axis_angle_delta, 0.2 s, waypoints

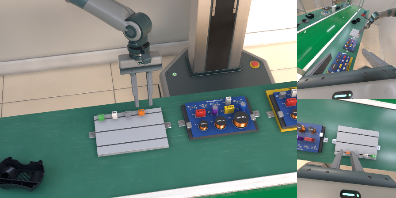R 516 -426 74, 33 0 -94, -1 -100 0, 32. L 547 189 312, 19 -79 -58, -86 -42 29, 128. Base. Camera 1511 -536 1306, -63 8 -77, 15 99 -2

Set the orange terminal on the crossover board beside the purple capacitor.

right position: 0.0 -0.9 -0.7; rotation: -0.97 -0.18 -0.16 0.3
left position: 0.0 0.1 0.0
base: 0.0 0.0 0.0
